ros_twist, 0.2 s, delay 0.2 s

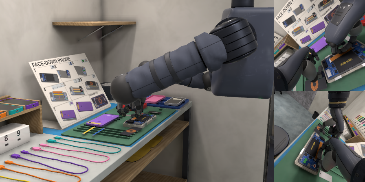R 453 -216 877, 1 7 -100, 14 99 7, 0, tips 18 40 106, 19 51 107, 6 44 66, -10 42 58, -22 40 53. L 466 -110 893, 4 -1 -100, -99 14 -4, 11, tips 18 -28 107, 17 -65 108, 7 -43 74, -10 -40 66, -22 -40 59. Base. Camera 54 1215 1291, 27 -94 -20, -96 -27 0

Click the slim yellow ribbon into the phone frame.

right_twist: {linear: {x: 0.010, y: 0.062, z: 0.010}, angular: {x: 0.00, y: 0.00, z: 0.00}}
right_gripper: {position: 0.000}
right_thumb: {thumb_x: 0.000, thumb_y: 0.000, thumb_z: 0.000}
right_index: {index_x: 0.000, index_y: 0.000, index_z: 0.000}
right_middle: {middle_x: 0.000, middle_y: 0.000, middle_z: 0.000}
right_ring: {ring_x: 0.000, ring_y: 0.000, ring_z: 0.000}
right_little: {little_x: 0.000, little_y: 0.000, little_z: 0.000}
left_twist: {linear: {x: 0.001, y: 0.002, z: 0.000}, angular: {x: 0.00, y: 0.00, z: 0.00}}
left_gripper: {position: 0.011}
left_thumb: {thumb_x: 0.000, thumb_y: 0.000, thumb_z: 0.000}
left_index: {index_x: 0.000, index_y: 0.000, index_z: 0.000}
left_middle: {middle_x: 0.000, middle_y: 0.000, middle_z: 0.000}
left_ring: {ring_x: 0.000, ring_y: 0.000, ring_z: 0.000}
left_little: {little_x: 0.000, little_y: 0.000, little_z: 0.000}
cmd_vel: {linear: {x: 0.000, y: 0.000}, angular: {z: 0.00}}
